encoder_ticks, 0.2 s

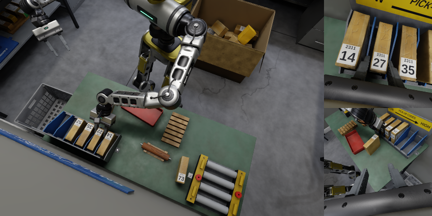R joints 56 65 -42 100 -66 77 -50, 457 -229 271, 15 71 -69, 98 -20 0, 47. L joints 74 22 -95 80 -142 72 89, 598 122 78, 58 19 -79, 31 -95 0, 38. Torso joints 440. Base. Camera 608 490 987, -32 -23 -92, -66 75 4
2685,2786,1567,3184,1300,2927,1484,47,2891,2299,962,2961,434,2870,3066,38,440,0,0,2048

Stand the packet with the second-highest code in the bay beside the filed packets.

2685,2786,1567,3184,1300,2927,1484,47,2891,2299,962,2960,434,2870,3066,47,440,0,0,2048
